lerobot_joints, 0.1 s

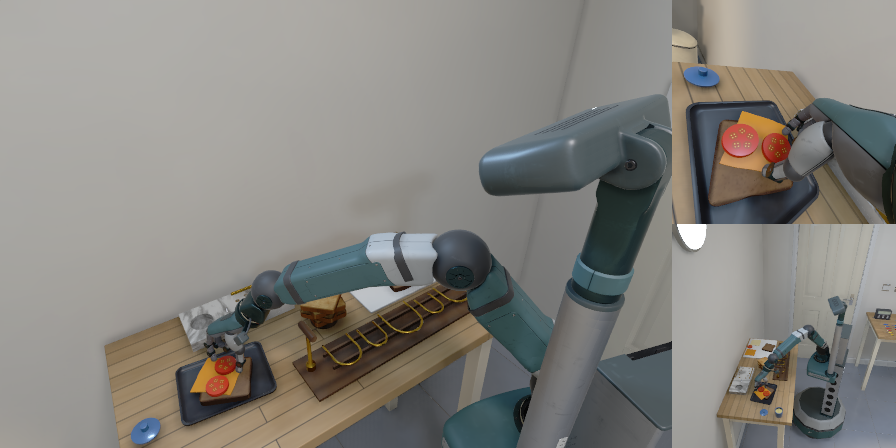R joints -62 33 81 28 17, 359 608 34, -13 12 -98, 67 74 0, 36, tips 15 12 125, 15 83 125, 6 43 74. Torso joints 456. Camera -306 504 731, 84 -20 -50, -26 -96 -4
{"j1.pos": -61.8, "j2.pos": 32.6, "j3.pos": 81.4, "j4.pos": 27.6, "j5.pos": 17.2, "grip.pos": 38, "thumb_x.pos": 14.9, "thumb_y.pos": 11.7, "thumb_z.pos": 124.7, "index_x.pos": 14.9, "index_y.pos": 82.7, "index_z.pos": 125.2, "middle_x.pos": 6.3, "middle_y.pos": 43.3, "middle_z.pos": 73.8, "t1.pos": 456.1}

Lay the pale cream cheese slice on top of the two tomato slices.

{"j1.pos": -61.8, "j2.pos": 32.6, "j3.pos": 81.4, "j4.pos": 27.6, "j5.pos": 17.2, "grip.pos": 41, "thumb_x.pos": 15.0, "thumb_y.pos": 9.4, "thumb_z.pos": 124.7, "index_x.pos": 14.9, "index_y.pos": 83.4, "index_z.pos": 125.2, "middle_x.pos": 6.3, "middle_y.pos": 43.4, "middle_z.pos": 74.0, "t1.pos": 456.1}
